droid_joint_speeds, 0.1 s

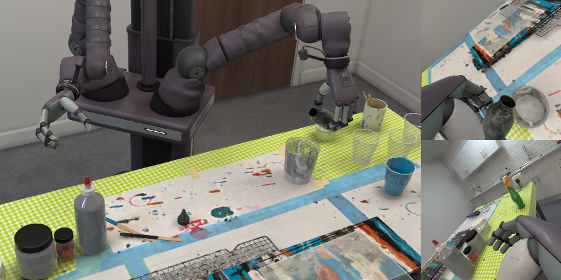R joints -77 34 -48 128 27 -35 67, 598 49 151, 58 74 -34, 79 -62 0, 74, tips 15 -3 139, 21 87 140, 4 86 141, -12 87 136, -27 89 121. L joints -57 -47 -57 99 -72 88 34, 311 653 178, -21 -21 -96, -69 -67 29, 40, tips 15 -12 139, 21 -66 140, 4 -67 141, -12 -63 136, -27 -62 120. Torso joints 425. Camera 1687 717 977, -80 -22 -55, -30 95 5

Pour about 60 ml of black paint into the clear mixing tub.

[0.00, 0.00, 0.00, 0.00, 0.00, 0.00, 0.00, 0.35, 0.000, 0.000, 0.000, 0.000, 0.000, 0.000, 0.000, 0.000, 0.000, 0.000, 0.000, 0.000, 0.000, 0.000, 0.000, -0.07, 0.21, -0.34, 0.29, -0.30, -0.09, -0.02, 0.78, 0.000, 0.000, 0.000, 0.000, 0.000, 0.000, 0.000, 0.000, 0.000, 0.000, 0.000, 0.000, 0.000, 0.000, 0.000, 0.000]
